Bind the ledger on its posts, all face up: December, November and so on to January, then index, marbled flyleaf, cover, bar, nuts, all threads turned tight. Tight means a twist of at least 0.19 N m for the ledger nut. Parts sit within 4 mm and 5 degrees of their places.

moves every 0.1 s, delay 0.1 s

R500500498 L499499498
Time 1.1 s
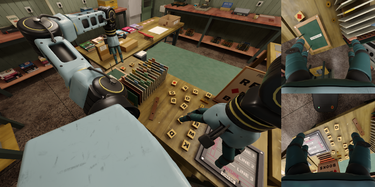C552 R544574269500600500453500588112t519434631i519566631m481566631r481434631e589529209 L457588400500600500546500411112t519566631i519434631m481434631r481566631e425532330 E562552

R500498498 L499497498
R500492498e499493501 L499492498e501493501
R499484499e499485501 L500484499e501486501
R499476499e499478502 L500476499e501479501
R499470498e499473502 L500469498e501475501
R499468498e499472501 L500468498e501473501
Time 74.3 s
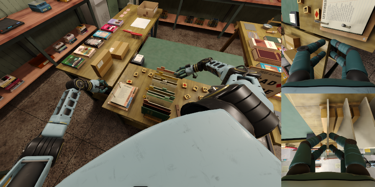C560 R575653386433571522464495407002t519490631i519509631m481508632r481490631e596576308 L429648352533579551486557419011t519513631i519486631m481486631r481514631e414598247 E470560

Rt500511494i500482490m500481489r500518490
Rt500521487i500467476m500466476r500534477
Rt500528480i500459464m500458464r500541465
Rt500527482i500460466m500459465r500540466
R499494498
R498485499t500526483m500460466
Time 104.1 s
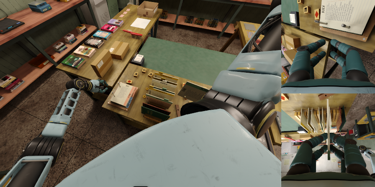C560 R597605307429566524462493408000t518495630i519508631m481508630r481494630e584517316 L429648352533579551486558419011t519513631i519486631m481486631r481514631e414598248 E470560

R438517495488507531500
R431521497488509531500e517524499
R426521498488510530500
R423519498488512529500
R420517499488513528500
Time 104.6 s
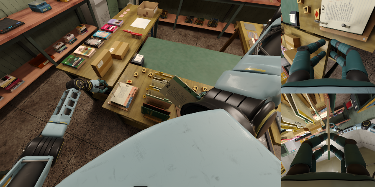C560 R571612306410534526461460417000t518495630i519508631m481508630r481494630e591525314 L429648352533579551486557419011t519513631i519486631m481486631r481514631e414598247 E470560

R419516499488514527500
R418515500488515526500
R419514501488516525500
R418512501489517524500
R418511501489517523500
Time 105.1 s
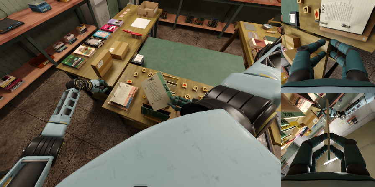C560 R537618307410503543466433434000t518495630i519508631m481508630r481494630e602543308 L429648352533579551486557419011t519513631i519486631m481486631r481514631e414598248 E470560

R417511501488517522500t500527482i500459465
R417511503488517522500
R417512505487517523500
R417514507487517523500
R418517511487516524500
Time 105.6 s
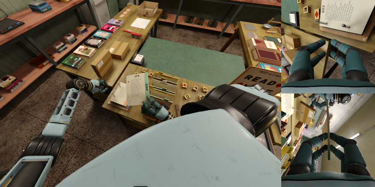C560 R504623310426483565479414454000t519495630i519508631m481508630r481494630e604580291 L429648352533579551486557419011t519513631i519486631m481486631r481514631e414598248 E470560

R420520516487516524500
R427526524486515524500
R438534533486514524500
R451543537487511521500
R462550534489508517500
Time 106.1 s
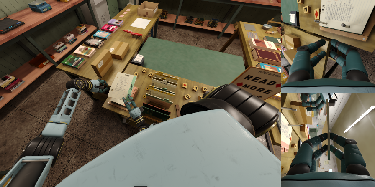C560 R475633320451474583504404473000t519495630i519508631m481508630r481494630e574613276 L430648352533579551486558419011t519513631i519486631m481486631r481514631e415598248 E470560

R475548524490505509500e444510503
R488539512490503501500e469504501
R498528503488502495500
R503521499487501492500
R504517498487501491500
